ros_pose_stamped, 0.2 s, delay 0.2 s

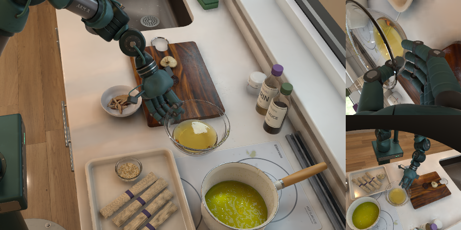R 607 -2 68, 40 -52 -75, -47 59 -66, 1, tips 0 -9 144, 35 5 145, 12 10 145, -12 9 145, -35 3 144. Camera 357 -766 999, 20 62 -76, 97 -24 6
pose: {position: {x: 0.6071, y: -0.0024, z: 0.0684}, orientation: {x: -0.306, y: 0.885, z: -0.334, w: 0.112}}
gripper: {position: 0.0005}
thumb: {thumb_x: 0.0000, thumb_y: -0.0092, thumb_z: 0.1435}
index: {index_x: 0.0345, index_y: 0.0047, index_z: 0.1454}
middle: {middle_x: 0.0115, middle_y: 0.0100, middle_z: 0.1454}
ring: {ring_x: -0.0115, ring_y: 0.0091, ring_z: 0.1450}
little: {little_x: -0.0345, little_y: 0.0027, little_z: 0.1444}

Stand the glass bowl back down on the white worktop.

pose: {position: {x: 0.6068, y: -0.0032, z: 0.0566}, orientation: {x: -0.305, y: 0.882, z: -0.340, w: 0.114}}
gripper: {position: 0.0000}
thumb: {thumb_x: 0.0000, thumb_y: 0.0091, thumb_z: 0.1341}
index: {index_x: 0.0345, index_y: -0.0038, index_z: 0.1413}
middle: {middle_x: 0.0115, middle_y: -0.0024, middle_z: 0.1400}
ring: {ring_x: -0.0115, ring_y: -0.0018, ring_z: 0.1402}
little: {little_x: -0.0345, little_y: -0.0052, little_z: 0.1405}
